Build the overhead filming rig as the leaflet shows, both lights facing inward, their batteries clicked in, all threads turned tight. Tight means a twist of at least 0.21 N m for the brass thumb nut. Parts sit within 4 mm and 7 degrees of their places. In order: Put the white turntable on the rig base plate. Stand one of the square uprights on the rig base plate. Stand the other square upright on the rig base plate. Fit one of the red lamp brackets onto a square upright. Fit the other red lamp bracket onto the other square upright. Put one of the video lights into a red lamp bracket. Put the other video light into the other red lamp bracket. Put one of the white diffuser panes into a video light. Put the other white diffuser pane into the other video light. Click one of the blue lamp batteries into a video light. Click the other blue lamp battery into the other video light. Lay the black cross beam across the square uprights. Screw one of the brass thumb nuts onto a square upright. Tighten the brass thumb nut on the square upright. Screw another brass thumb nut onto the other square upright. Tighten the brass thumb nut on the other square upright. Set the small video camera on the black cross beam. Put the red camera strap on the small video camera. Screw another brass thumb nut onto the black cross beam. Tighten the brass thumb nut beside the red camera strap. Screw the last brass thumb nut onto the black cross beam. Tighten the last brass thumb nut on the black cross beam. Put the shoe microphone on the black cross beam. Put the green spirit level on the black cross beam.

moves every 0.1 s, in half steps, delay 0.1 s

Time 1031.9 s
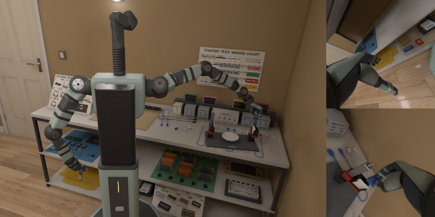C524 R652658583507599486599492488007t512530604i519549605m505549605r492536547e559578583 L363772573500600500504500400081t513510603i518411604m503410605r489410602e352660526

R513528495
R504524498
R500514500501500499500
hold
hold
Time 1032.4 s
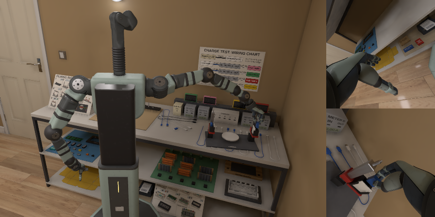C524 R655664583507599487599491487007t512530604i519549605m505549605r492536547e562587581 L363772573500600500504500400081t513510603i518411604m503410605r489410602e352660526

hold
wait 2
R496496499
hold
hold
Rt501517493m500491495
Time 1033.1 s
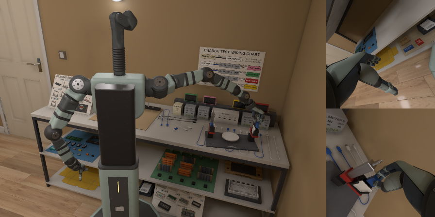C524 R655664583507599487599491488007t512530604i519549605m505549605r492536547e562587581 L363772573500600500504500400081t513510603i518411604m503410605r489410602e352660526

hold
hold
hold
hold
hold
R497504500500498497500
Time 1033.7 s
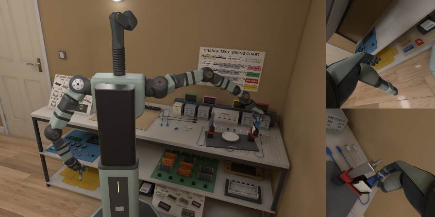C524 R655664583507599487599491488007t512529604i519548605m505549605r492536547e562587581 L363772573500600500504500400081t513510603i518411604m503410605r489410602e352660526

R496508502501496493500
R496512502
R497510500
R496508502
R496502504501500501500
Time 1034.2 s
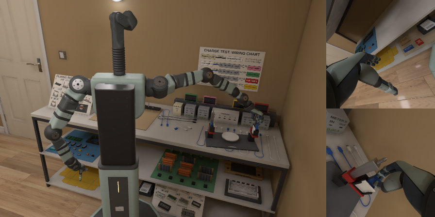C524 R655667583510599487599488489007t512529604i519548605m505549605r492536547e562588581 L363772573500600500504500400081t513510603i518411604m503410605r489410602e352660526

R499500501506500503500
R501500496512500505500
R502502491516500509500
R502502489519498512500
R502502489517498511500
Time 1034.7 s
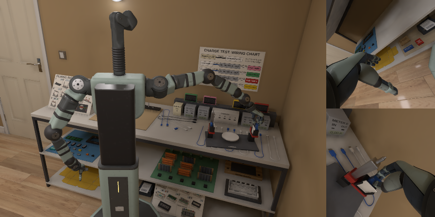C524 R655668583505600496599495489007t512529604i519548605m505548604r492536547e564588578 L363772573500600500504500400081t513510603i518411604m503410605r489410602e352660526

R502502491514500508500
hold
R499498499
hold
hold
hold
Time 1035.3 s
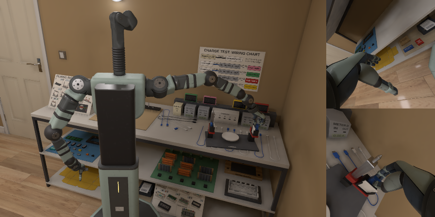C524 R655669582500600504599500489007t512529604i519548605m505548604r492536547e566590572 L363772573500600500504500400081t513510603i518411604m503410605r489410602e352660526

hold
hold
Rt501509497i500495498m500496498
Rt501500500i500499500m500499500
Rt500499500i500501500m500501500
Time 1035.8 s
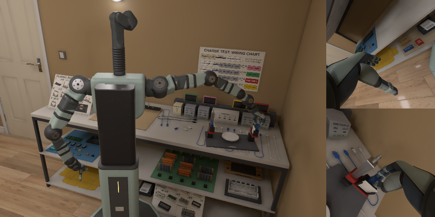C524 R655669582500600504599500489007t512529604i519548605m505549605r492536547e566590572 L363772573500600500504500400081t513510603i518411604m503410605r489410602e352660526

hold
Rt500500499i499501500m500501500
Ri499501500m500501500
Rt500496500i500505500m500505500
Rt500495501i501506500m500506500r500499504
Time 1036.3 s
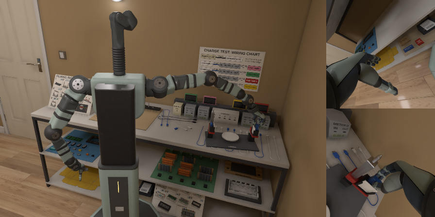C524 R655669582500600504599500489011t512527604i519550606m505551605r492536547e566590572 L363772573500600500504500400081t513510603i518411604m503410605r489410602e352660526

Rr500498505
Rr500498506
Rr500499505
hold
hold
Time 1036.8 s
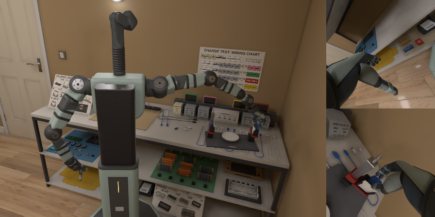C524 R655669582500600504599500489022t512522605i520556606m505556605r492533553e566590572 L363772573500600500504500400081t513510603i518411604m503410605r489410602e352660526

R496482499
R490470499
R479476499499500499500
R469492498
R477506498
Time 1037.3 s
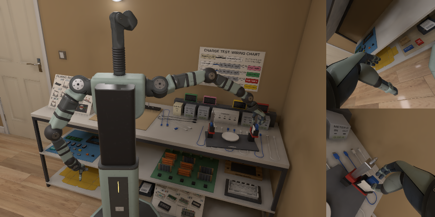C524 R654665582501600504599500489022t512522605i520556606m505556605r492533555e564585574 L363772573500600500504500400081t513510603i518411604m503410605r489410602e352660526

R490514499
R499518499
R499520499
R497522497m500501501
R499518499
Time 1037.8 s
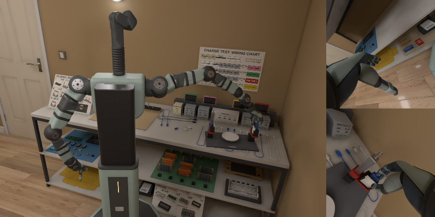C524 R651668582501600504599499489022t512522605i520556605m505556605r492533555e564584574 L363772573500600500504500400081t513510603i518411604m503410605r489410602e352660526

R497524497i501502500
R497528497
R497528497
Ri501503501m500503502
hold
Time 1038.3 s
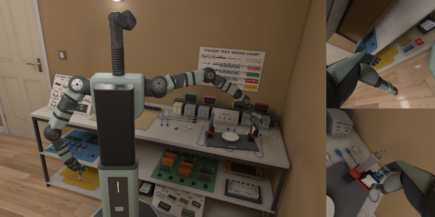C524 R651670582502600503599498489022t512521605i520556605m505556605r492533555e564586574 L363772573500600500504500400081t513510603i518411604m503410605r489410602e352660526

hold
Ri500504501m501504502
hold
hold
R497494500500500503500t500497500i500507501m500507502
R496474499500500500500t500494500i500512501m500512502
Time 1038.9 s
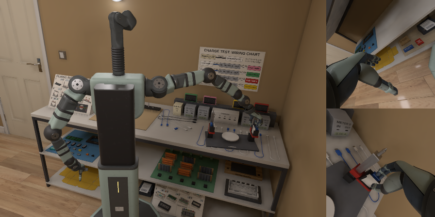C524 R651670582502600503599498489023t512521605i520557605m505556605r492533555e564586574 L363772573500600500504500400081t513510603i518411604m503410605r489410602e352660526

R490452499t501491500i500512500m500514500
R479432497t501489500
R457414493t500488500i500507500m500507499
R442408490t500488500i500508500m500507500
R447422487t500491500i500507500m500507500
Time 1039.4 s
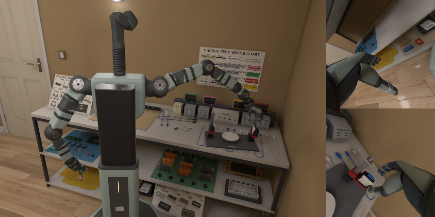C524 R647657582502600503599498489050t513509605i520571606m506572606r492533555e559572577 L363772573500600500504500400081t513510603i518411604m503410605r489410602e352660526

R464448489
R484474494
hold
R499500499
hold
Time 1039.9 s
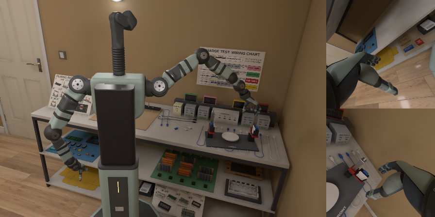C524 R639645580502600503599498489066t513500605i520578606m506579606r492533555e552560577 L363772573500600500504500400081t513510603i518411604m503410605r489410602e352660526

B500500501
B502503510
B505509525
R496496502 B507516543
B509521556
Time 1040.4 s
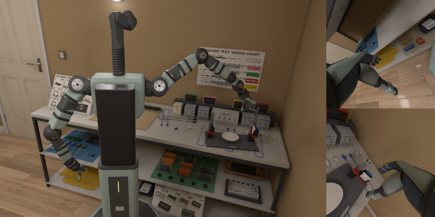C524 R636646586502600504600499492066t513500605i520578606m506579606r492533555e549560582 L361771571500600501507501400081t513510603i518411604m503410605r489410602e351660524

B510523565
B511523566
B510522561
B508518550
B506512536
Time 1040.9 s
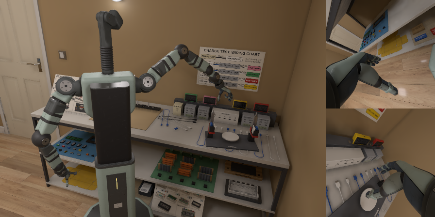C524 R607645633502600504599498514066t513500605i520578606m506579606r492533555e524560609 L342772556500600500529500404081t513510603i518411604m503410605r489410602e343660508

B503506518
hold
hold
hold
hold
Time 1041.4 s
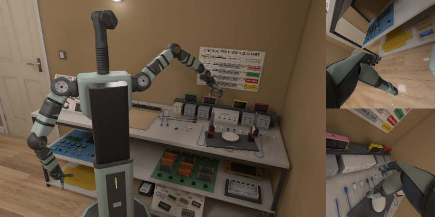C524 R597645645501600504598498521066t513500605i520578606m506579606r492533555e516560615 L338772551500600500535500406081t513510603i518411604m503410605r489410602e342660503

hold
R474500510500494500500
R452508524500488500500
R425516541500482500500
R402524554499476498500
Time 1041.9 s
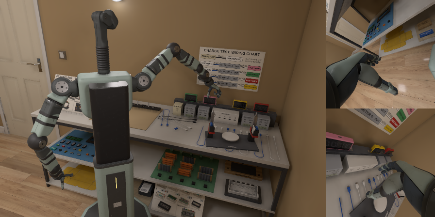C524 R593646647501600504597498525066t513500605i520578606m506579606r492533555e513558616 L338772551500600500535500406081t513510603i518411604m503410605r489410602e342660503

R390528561499474498500
R387530564498476501500
R389530564498476501500
R390530561500476500500
R388530562500476500500
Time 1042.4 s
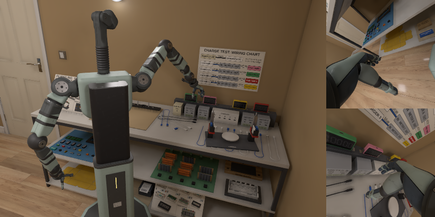C524 R565654663501600503589498545066t513500605i520578606m506579606r492533555e501555624 L338772551500600500535500406081t513510603i518411604m503410605r489410602e342660503

R389528564500478500500
R389528564498478501500
R388530562498476501500
R389528564500476500500
R391526563500476500500
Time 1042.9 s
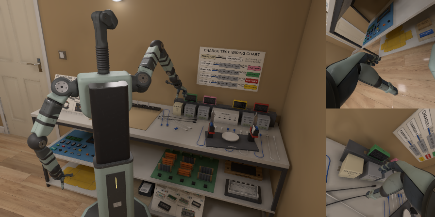C524 R536662681500600501577499563066t513500605i520578606m506579606r492533555e487558633 L338772551500600500535500406081t513510603i518411604m503410605r489410602e342660503

R391526563500476500500
R389528564500476500500
R389528564500476500500
R391528563500476500500
R390528565500476500500
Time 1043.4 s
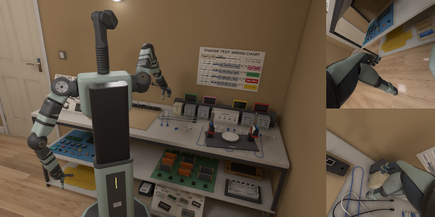C524 R506670698500600501562499579066t513500605i520578606m506579606r492533555e472565640 L338772551500600500535500406081t513510603i518411604m503410605r489410602e342660503

R390528565500476500500
R392530562500476500500
R392536562500476500500
R399542558500476500500
R410546552500478500500
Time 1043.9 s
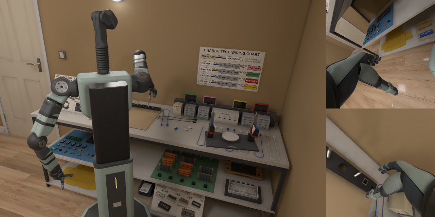C524 R477679715500600500543500590066t513500605i520578606m506579606r492533555e459578645 L338772551500600500535500406081t513510603i518411604m503410605r489410602e342660503

R433544539500484500500
R454540525
R475532512
R489526504503498501500
R498514501
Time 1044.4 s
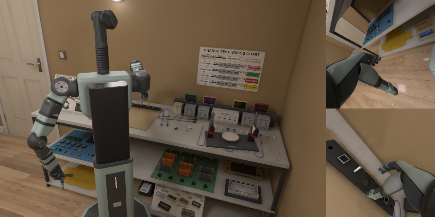C524 R461691725501600499532500595066t513500605i520578606m506579606r492533555e453595647 L338772551500600500535500406081t513510603i518411604m503410605r489410602e342660503

hold
hold
hold
R501498497
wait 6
R504500498
hold
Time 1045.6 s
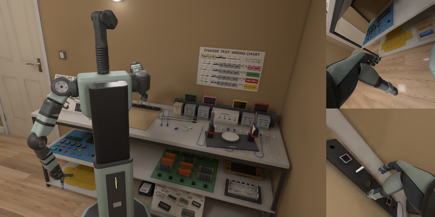C524 R460692725500600500531500595066t513500605i520578606m506579606r492533555e453597647 L338772551500600500535500406081t513510603i518411604m503410605r489410602e342660503

hold
R502498499
hold
R502500499
R501512497
R501526493498500501500
R502532495
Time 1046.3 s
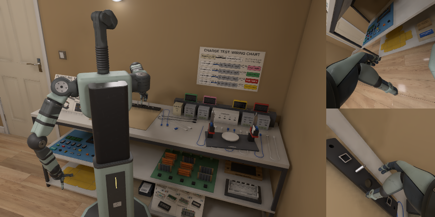C524 R461694725500600500531500595066t513500605i520578606m506579606r492533555e453598647 L338772551500600500535500406081t513510603i518411604m503410605r489410602e342660503

R500532496
R501528497
R501522497
R501512497
hold
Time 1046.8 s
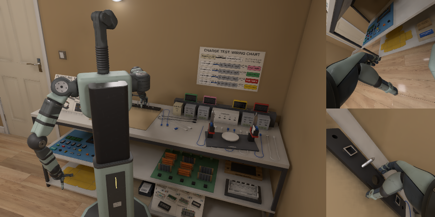C524 R461702725500600499531501595066t513500605i520578606m506579606r492533555e454606647 L338772551500600500535500406081t513510603i518411604m503410605r489410602e342660503

hold
hold
Rt500502500i500498500m500497500
Rt500505500i500494500m500494500
R502498499t500508500i500491500m500491500
Rt500510500i500490500m500490500
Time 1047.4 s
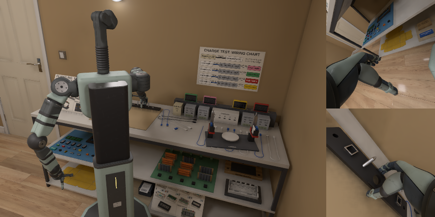C524 R460702725500600499531501595059t513503605i520574606m506575606r492533555e454607647 L338772551500600500535500406081t513510603i518411604m503410605r489410602e342660503

Rt500509500i500496500m500495500
Rt500498500i500501500m500499500
Rt500506500i499497500m500497499
Rt501514499i499493499m499493498r500500498
Rt501520498i499490499m499490498
Rr500500497
Rt501520497i500489499m500489498
Rr500500498
Rr500500498
Rr500500498
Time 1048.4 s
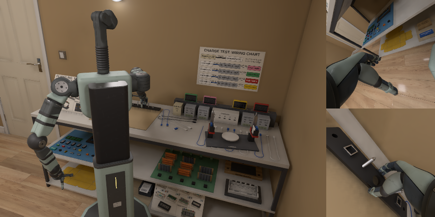C524 R461702725500600499531501595047t513509605i520568605m505568605r492534551e454607647 L338772551500600500535500406081t513510603i518411604m503410605r489410602e342660503

hold
R501488497r500501498
R502470499
R500440500500500500500
R500410500
R499392498r500501499
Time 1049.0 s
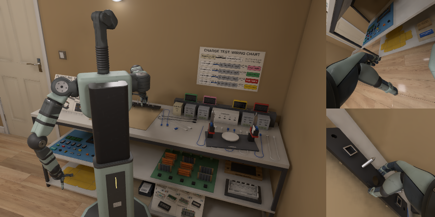C524 R461697725500600499531501595047t513509605i520568605m505568605r492535548e454601647 L338772551500600500535500406081t513510603i518411604m503410605r489410602e342660503

R501388497
R501404497
R502428499e493452488
R502456499
R501480497
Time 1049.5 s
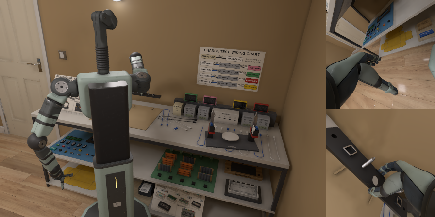C524 R461672725500600499532501595047t513509605i520568605m505568605r492535547e453580644 L338772551500600500535500406081t513510603i518411604m503410605r489410602e342660503

hold
hold
hold
B498499496
B491497483
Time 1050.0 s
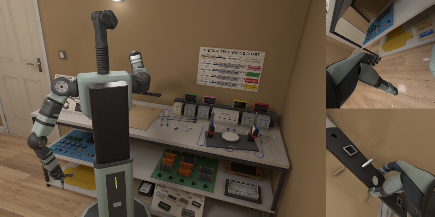C524 R461670725500600499532501595047t513509605i520568605m505568605r492535547e453578644 L338772551500600500535500406081t513510603i518411604m503410605r489410602e342660503

B482495465
B474493449
B468492439
B465491435
B466491436
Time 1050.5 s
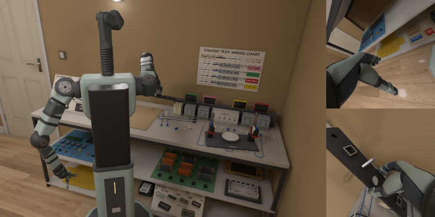C524 R497670706500600499547501588047t513509605i520568605m505568605r492535547e473577630 L348772554500600500520500402081t513510603i518411604m503410605r489410602e344660506

B471492443
B478494457
B487497474
R494498503
hold
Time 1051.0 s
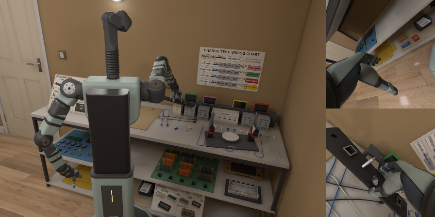C524 R530670682499600499560501580047t513509605i520568605m505568605r492535547e496578608 L358771556500600500504500400081t513510603i518411604m503410605r489410602e347660509

hold
hold
hold
hold
hold
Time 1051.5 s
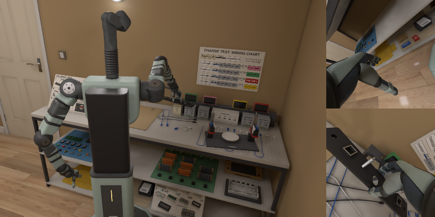C524 R529670683500600499560501580047t513509605i520568605m505568605r492535547e496578608 L357772556500600500504500400081t513510603i518411604m503410605r489410602e346660510

hold
hold
hold
R516490482500498500500
R535484465500496500500
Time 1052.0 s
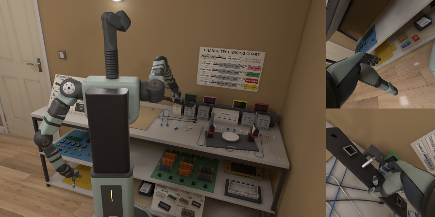C524 R529670682500600499560501580047t513509605i520568605m506568605r492535547e496578608 L357772556500600500504500400081t513510603i518411604m503410605r489410602e346660510

R559474445500492500500
R574468432500490500500
R583462422501488501500
R586462419500488500500
R587462420500488500500
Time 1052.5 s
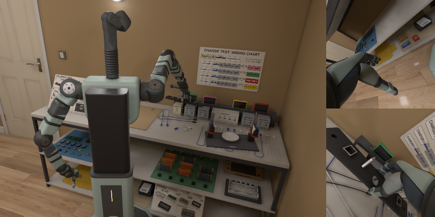C524 R547663666500600499553501585047t513509605i520568605m505568605r492535547e506567602 L357772556500600500504500400081t513510603i518411604m503410605r489410602e346660509

R586462422500486500500
R586460422500486500500
R586460422500486500500
R587462420499486501500
R587462420499486501500
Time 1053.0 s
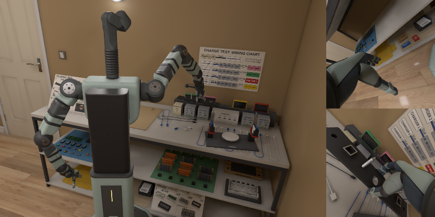C524 R572652644499600499540501591047t513509605i520568605m505568605r492535547e526557586 L358772556500600500504500400081t513510603i518411604m503410605r489410602e346660510

R585462420500486500500
R585464420500486500500
R586464419500484500500
R585466417500484500500
R585470417500484500500
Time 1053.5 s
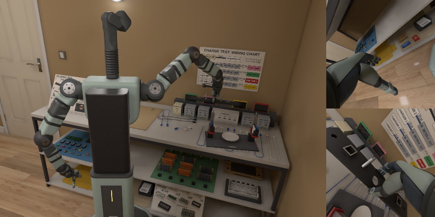C524 R593644625499600499529501596047t513509605i520568605m505568605r492535547e538557573 L358772556500600500504500400081t513510603i518411604m503410605r489410602e346660510

R585476417500484500500
R580484422500486500500
R571492429500486500500
R557500444500488500500
R545508457501492499500e537572466
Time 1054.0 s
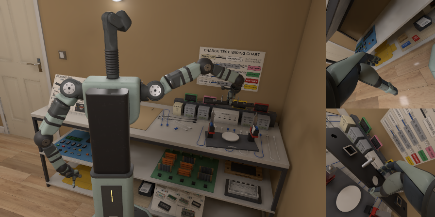C524 R614640605499600499515501599047t513509605i520568605m505568605r492535547e554569556 L358772556500600500504500400081t513510603i518411604m503410605r489410602e346660510

R530514471501496499500
R519520479
R510520490
R503518494
hold
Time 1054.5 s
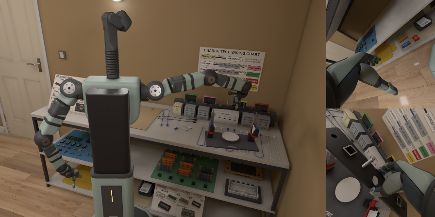C524 R621646599499600499512501599047t513509605i520568605m505568605r492535547e560582550 L358772556500600500504500400081t513510603i518411604m503410605r489410602e346660510

R497500500
R497496500
hold
hold
hold
hold
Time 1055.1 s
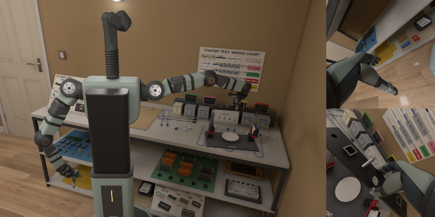C524 R621647599499600499512501599047t513509605i520568605m505568605r492535547e560584550 L358772556500600500504500400081t513510603i518411604m503410605r489410602e347660510

hold
hold
hold
R494496500
hold
Ri498489498m500490498r500501499
